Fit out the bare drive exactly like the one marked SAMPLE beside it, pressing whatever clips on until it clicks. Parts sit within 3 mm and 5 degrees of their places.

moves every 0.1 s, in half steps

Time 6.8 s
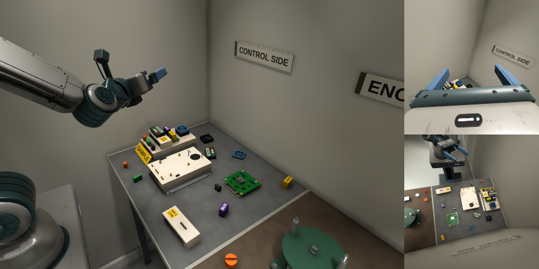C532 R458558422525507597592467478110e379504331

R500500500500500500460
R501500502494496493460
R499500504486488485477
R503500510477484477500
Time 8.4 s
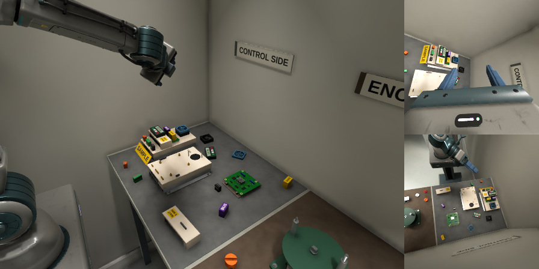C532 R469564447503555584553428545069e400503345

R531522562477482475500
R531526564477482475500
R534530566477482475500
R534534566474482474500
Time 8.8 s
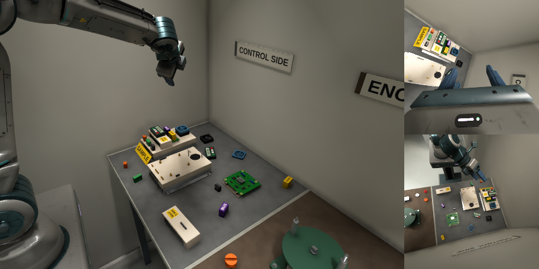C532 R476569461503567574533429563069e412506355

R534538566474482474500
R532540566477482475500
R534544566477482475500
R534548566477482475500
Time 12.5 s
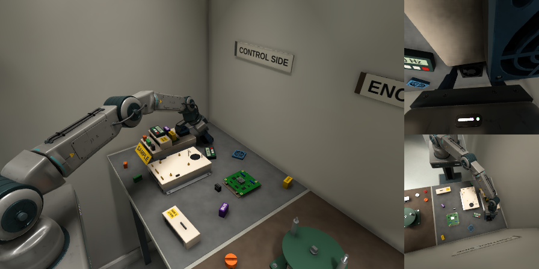C532 R502668509542588522455500589069e434588425

hold
hold
R500500500500500500460
R500500500500500500460
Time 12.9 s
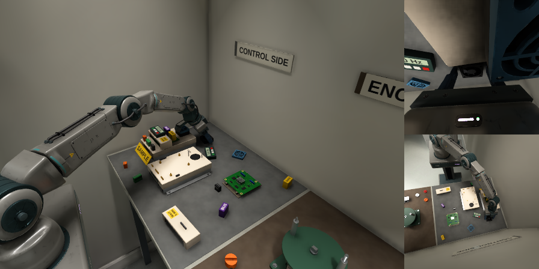C532 R502668509542588522455500589055e434587425

R500500500500500500460
R502500499500500500490
R500494500500500500490
R499482498500500500490
R497458490
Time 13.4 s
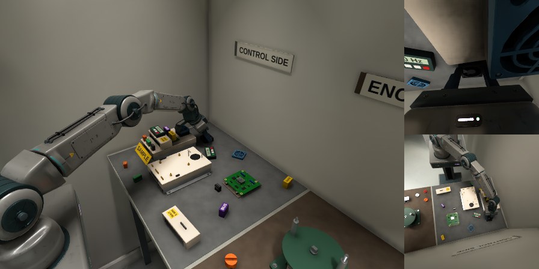C532 R502666509542588522455500589051e434586425

R498430476500496500500
R495418452500494500500
R492424422500494500500
R486442400498496501500
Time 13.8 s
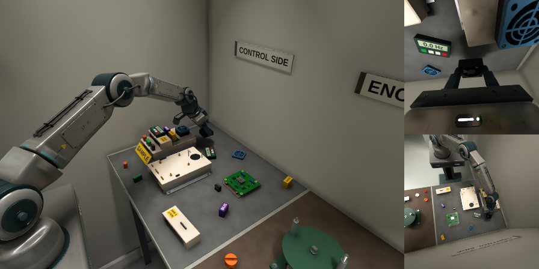C532 R501652500542588523452500588051e431564420

R480456392498496501500
R474470387498496501500
R470480386498494501500
R466488389
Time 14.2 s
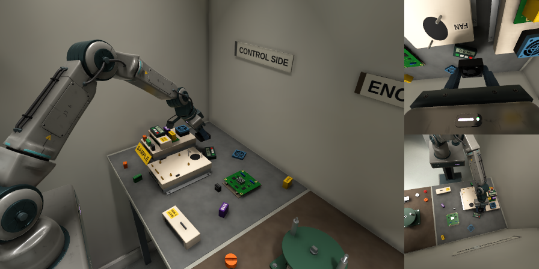C532 R496645478541588525449500586051e427542408

R466496395499496502500
R467502414501496502500
R474508434500496500500
R483510459498496501500
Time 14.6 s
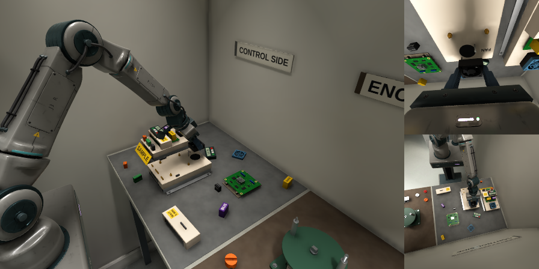C532 R490645460540588526446499584051e423531400

R492506484498498501500
R499502496
hold
R500500500
hold
R501502502
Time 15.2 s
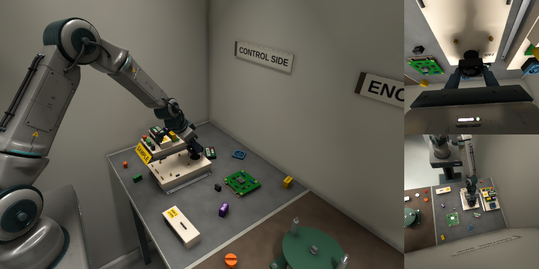C532 R489646458540588526445500584051e423530399

R501508502502500501500
R501512502
R501512498
R500512500
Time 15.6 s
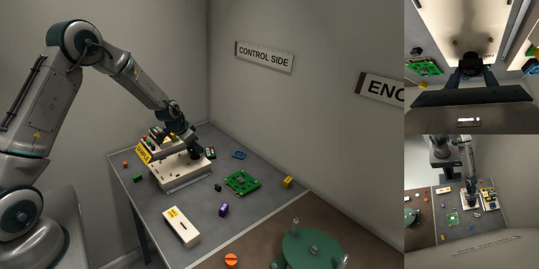C532 R489648458539588527445499584051e424531400

R500514500
R500510500
hold
hold
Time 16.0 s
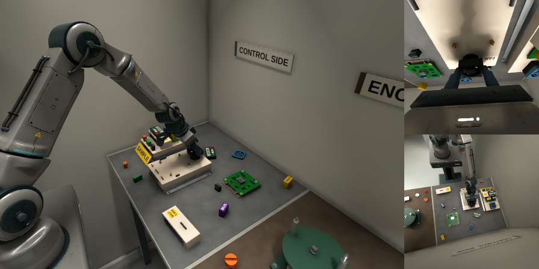C532 R489650458539588527445499584051e425532401

R500512500
R500524500
R500528500
R500522500
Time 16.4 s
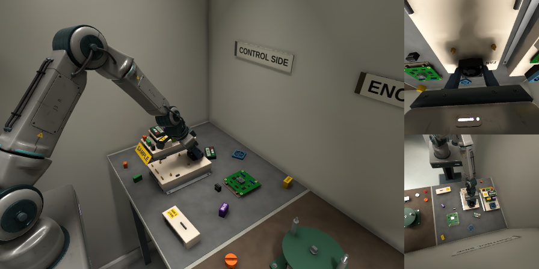C532 R489654458539588527445499584051e425535403

hold
R499504498500500500510
R499502498500500500508
R500500500
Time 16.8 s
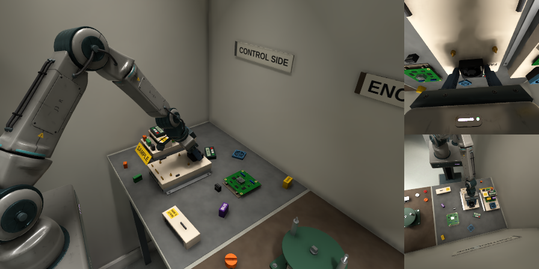C532 R489655458539588527445499584059e425535403

hold
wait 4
R500482500
R505464503500498500500
R526454514500486500500
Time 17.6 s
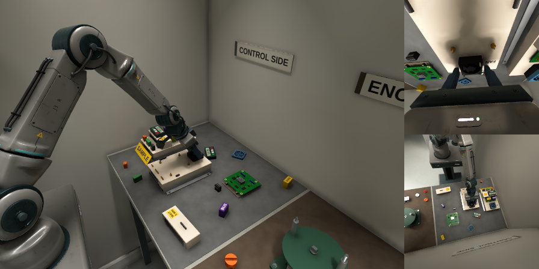C532 R489651459539588527445499584059e425534402

R555462527500472500500
R584474538500466500500
R598486542500470500510
R604498543500474500500
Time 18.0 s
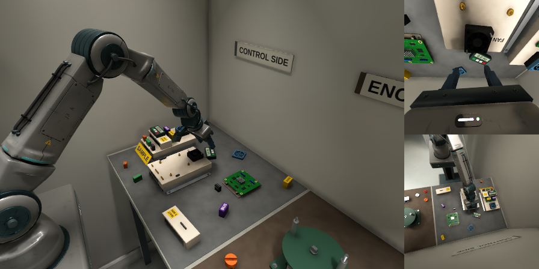C532 R504646465533588533430500571061e442537393

R606508540500476500500
R607518536502476499500
R604528533502474499500
R594540527502474499500
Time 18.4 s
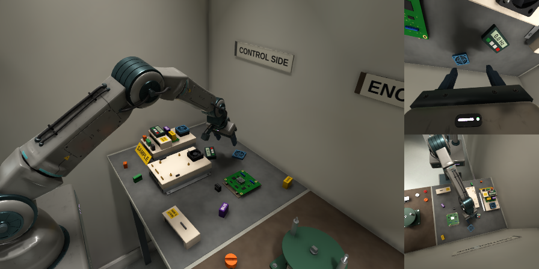C532 R523648472528588538420500560069e461554389

R578550521502476499500
R551554513502484499500
R527548507502490499500
R509528504
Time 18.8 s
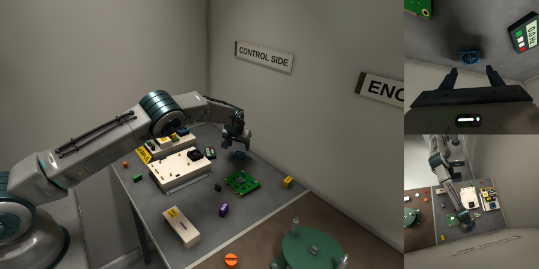C532 R537659475522588542412500548069e470573389

R502510501
hold
hold
hold
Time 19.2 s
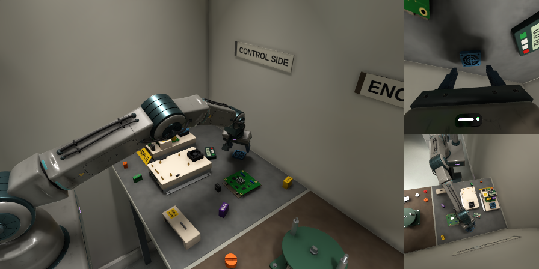C532 R538660475522588542412500547069e471575389

R501514502
R502528501
R503536503499500498500
R505530503
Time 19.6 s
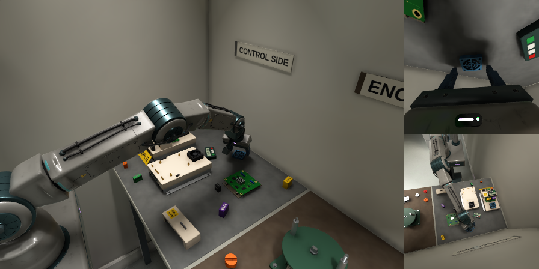C532 R538665476523588542412500547069e471578390

R501522502
R501516502
R501506502
hold
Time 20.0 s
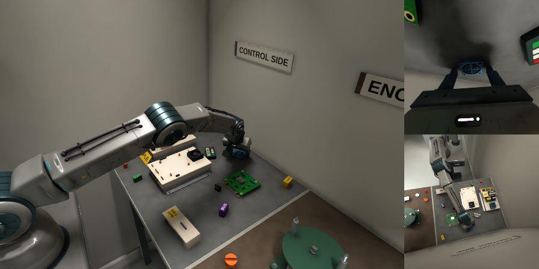C532 R538668476523588542412501547069e471581391

R500500500
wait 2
R500500500500500500460
R500500500500500500460
R500500500500500500460
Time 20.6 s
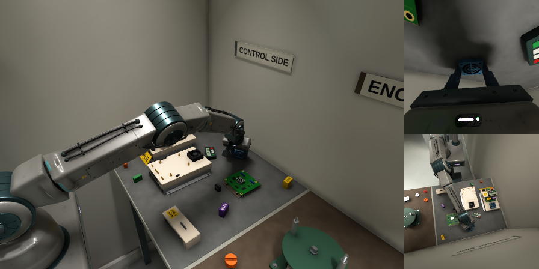C532 R538668476523588542412501547051e471581391

R500500500500500500490
R500494500500500500490
R500482500500500500490
R491458496500506500500
R477430492500516500500
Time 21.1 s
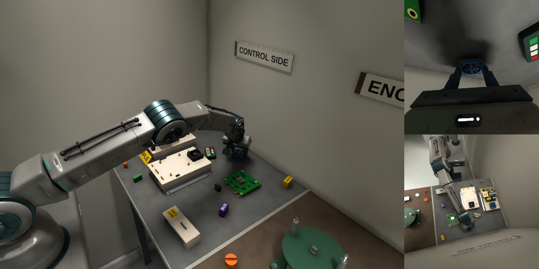C532 R538665476524588542413500548051e470578391

R455416485500524500500
R429424475500526500500
R411442468498526501500
R399456463498524501500
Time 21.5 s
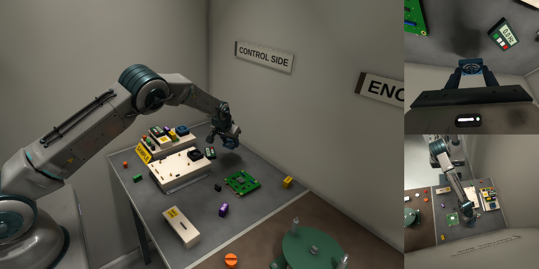C532 R525650472531587538422500563051e459553391

R393470462498524501500
R390480459500524500500
R394488460500524500500
R400494460499526502500
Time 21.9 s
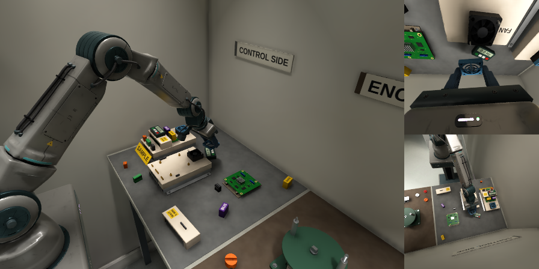C532 R504645464536587533433500575051e439535394

R417502466499524502500
R435508474498520501500
R460510484498514501500
R481506492500508500500
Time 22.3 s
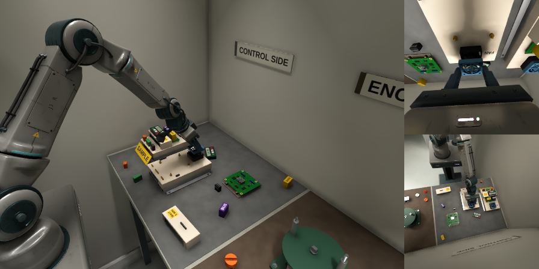C532 R490646459540588527445500583051e424531399

hold
hold
R501500502
hold
hold
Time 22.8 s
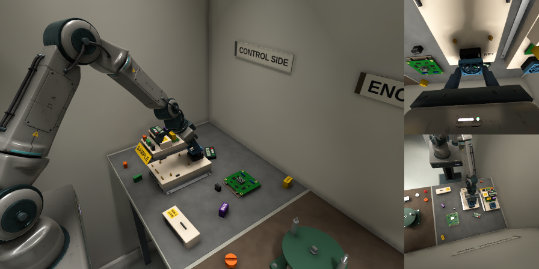C532 R489646458540588527446499584051e423531400

R500504500
R500508500
R500512500
R500514500
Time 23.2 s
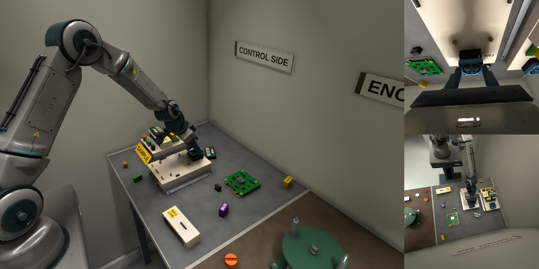C532 R489648458540588527446499584051e423531400

R500518500
R500520500
R500514500
R500506500
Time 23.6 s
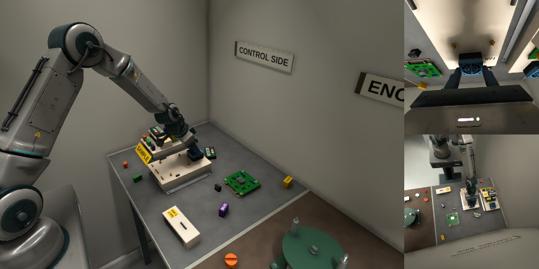C532 R489650458540587527446500584051e423533402

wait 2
R500514500
R500522500
R500530500
R500536500
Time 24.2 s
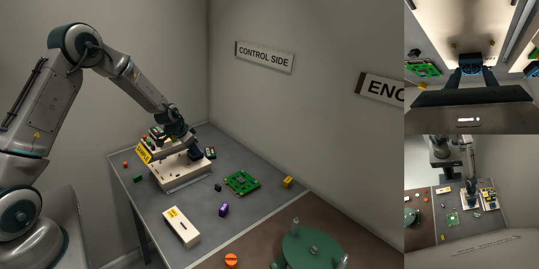C532 R489650458541587527446499584051e423533403

R500538500
R500534500
R500524500
R500514500
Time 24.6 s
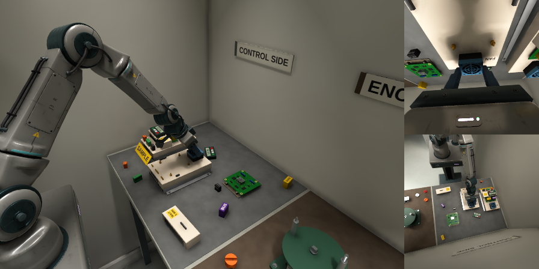C532 R490651458541587528446499584051e423534403

R500504500
R500496500
R500494500
hold
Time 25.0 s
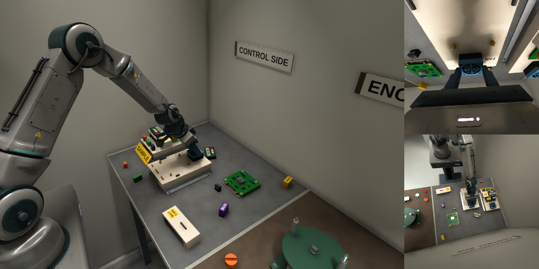C532 R490651458541587527446499584051e423533402

hold
R500494500498498501510
R500494500498498501508
hold
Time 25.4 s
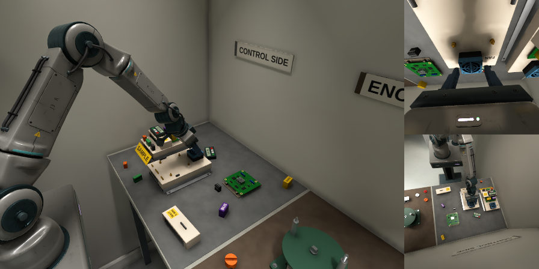C532 R490650459540587527445500583059e423533402

hold
hold
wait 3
R500490500
R503478497
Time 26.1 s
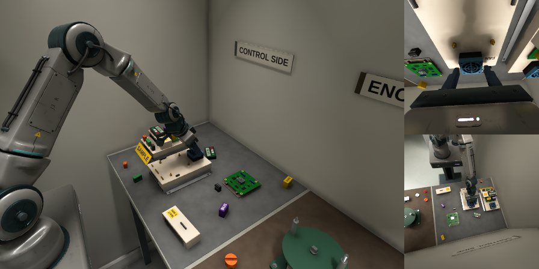C532 R490649458540588526445500583059e424532401

R530474480498500501500
R560482459499500502500
R583492445499500504500
R589498439499500504484
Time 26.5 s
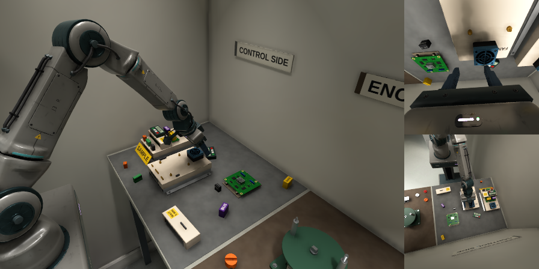C532 R499645452539589526445500584059e432530394

R589504437
R589508437
R588514435499500502500
R586520436
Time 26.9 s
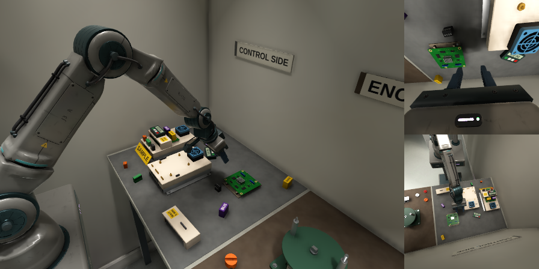C532 R518647439538589525445500584043e447533384

R577528440499500502500
R563534450
R545536465
R525536479
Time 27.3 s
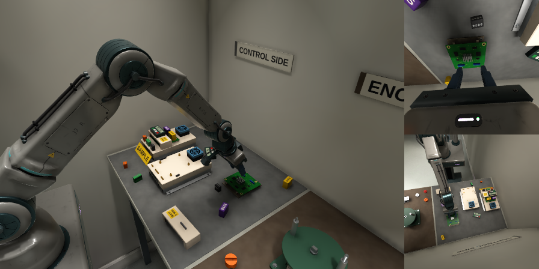C532 R531653428537590524445500584043e458540377

R510524491
hold
R500500500
hold
hold
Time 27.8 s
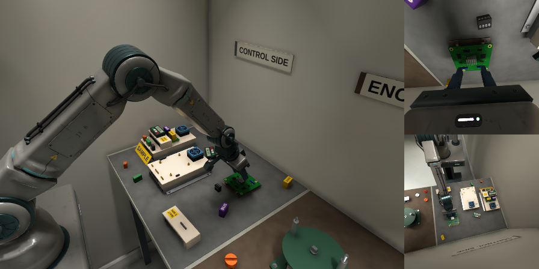C532 R533656427537590524445500584043e460542376

R501514502501502502500
R503528503
R503536503
R503530503
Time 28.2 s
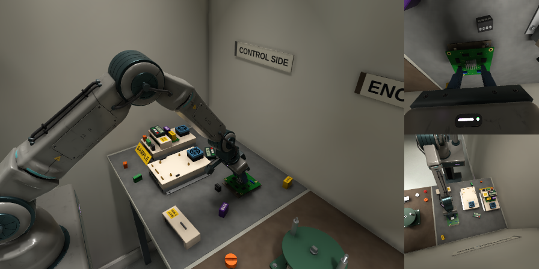C532 R533662428536590524446500584043e462545378

R502522501
R502516499
hold
hold
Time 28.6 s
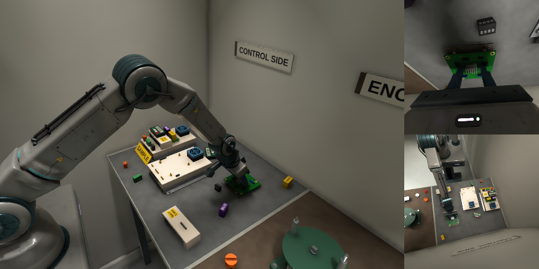C532 R533664428536590524446500584043e463547379

hold
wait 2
R500500500498500501460
R500500500498500501460
R500500500500500500460
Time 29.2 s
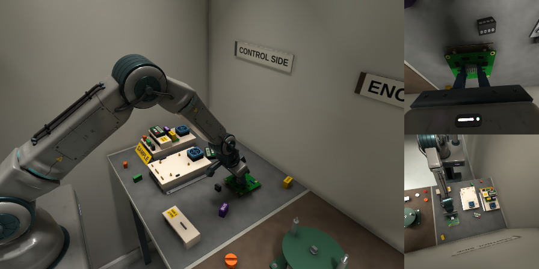C532 R533664428536590523446500584025e463547379

hold
R500494500
R500482500
R490462503
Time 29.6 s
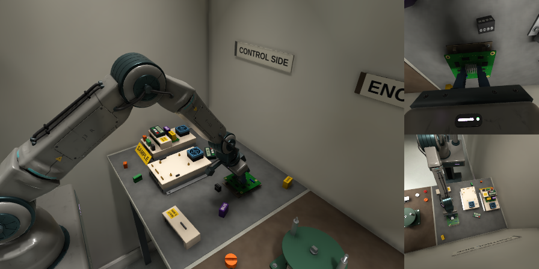C532 R533662428536590523446500584025e462546379

R475442507
R451434517
R429438523
R412452527
